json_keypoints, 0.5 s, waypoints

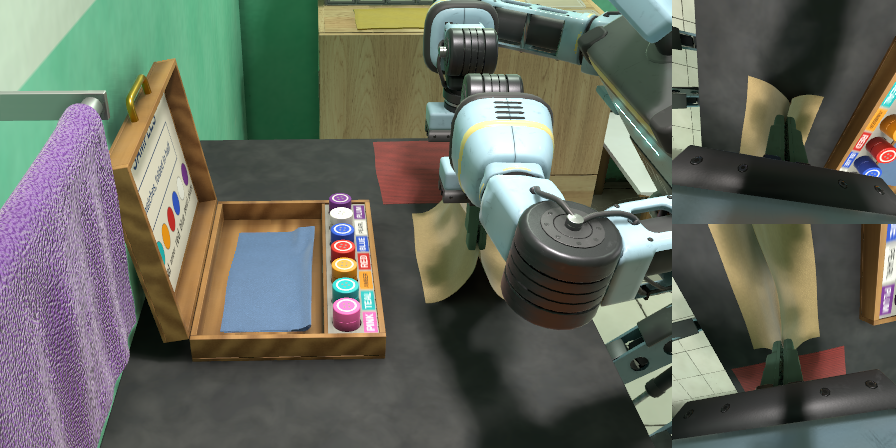R 400 -120 90, 1 0 -100, 100 -1 1, 2. L 403 64 89, 0 0 -100, 100 2 0, 2. Base. Camera 623 975 680, -2 -85 -53, -100 2 0
{"right": {"points": [399.7, -120.3, 209.8, 389.3, -119.7, 89.7, 411.4, -119.9, 89.8]}, "left": {"points": [403.7, 64.5, 209.4, 414.5, 64.3, 89.4, 392.0, 63.9, 89.5]}, "base": [0.0, 0.0, 0.000]}

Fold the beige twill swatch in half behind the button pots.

{"right": {"points": [430.3, -114.6, 266.0, 420.7, -114.7, 145.9, 440.7, -114.7, 146.0]}, "left": {"points": [436.0, 69.1, 265.1, 448.2, 69.3, 145.1, 422.6, 69.0, 145.2]}}
